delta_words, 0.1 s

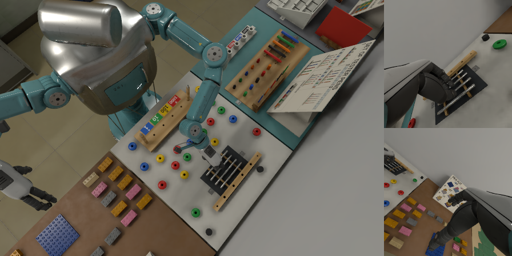R -414 665 46, 0 100 0, 68 0 -73, 96, tips 15 -12 123, 21 106 124, 4 106 125. L 98 992 157, 15 98 -13, -74 20 64, 9, tips 15 -35 124, 21 -59 125, 4 -60 125. Base. Camera 1882, 1 95 31, 100 -1 0

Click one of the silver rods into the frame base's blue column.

R right 0 L right 2 down 16 near 1 tipaway 0 open 4t500503501i500498500m500499501
